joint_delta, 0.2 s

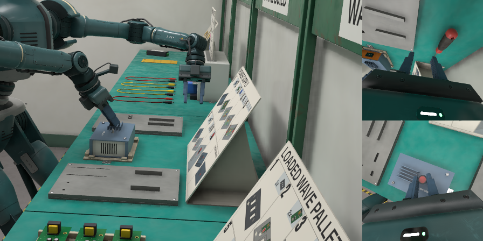R joints 94 52 -106 126 -114 47 31, 430 -91 98, 36 45 -82, 78 -62 0, 21. L joints 82 50 -83 77 -74 70 130, 570 248 105, 15 -45 -88, 95 32 0, 44. Torso joints 329. Base. Camera 1060 -1383 508, -30 92 -27, 94 32 5

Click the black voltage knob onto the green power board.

R497500499500496499502479 B500500500
